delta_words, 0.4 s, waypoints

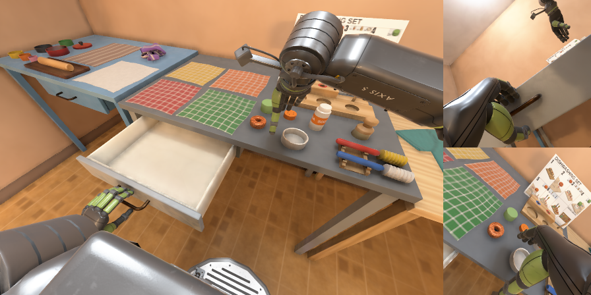R 150 266 366, 0 100 0, 37 0 93, 96, tips 15 -12 123, 21 106 124, 4 106 125, -13 107 122, -28 104 102. L -278 468 212, 38 43 82, -19 90 -39, 56, tips 15 -11 124, 20 -84 125, 4 -82 125, -13 -82 121, -28 -85 109. Base. Head 22 47. Camera 1226, 0 73 69, 100 0 0

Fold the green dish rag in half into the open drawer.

R right 0 L left 15 up 18 near 33 tipnear 1 tipright 1 close 1t500500500i501502500m500500500r500500500l500500500 B500500500
